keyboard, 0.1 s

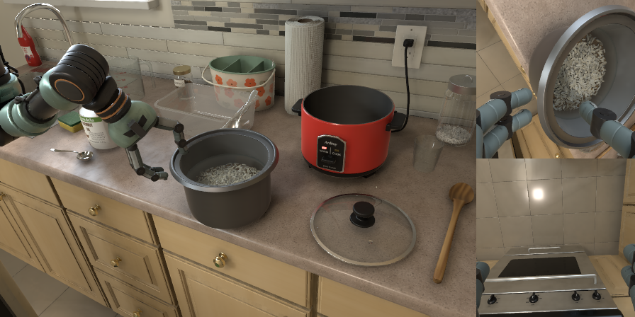R -196 291 -21, 0 100 0, 49 0 87, 126, tips 0 -75 146, 12 74 147, -12 74 147. L -172 410 612, 41 89 21, 74 -46 50, 45, tips 0 32 145, 12 -31 147, -12 -31 147. Camera 580, -5 56 82, 100 9 0

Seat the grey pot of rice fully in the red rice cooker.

L> a2 f4 s1 i1 e1
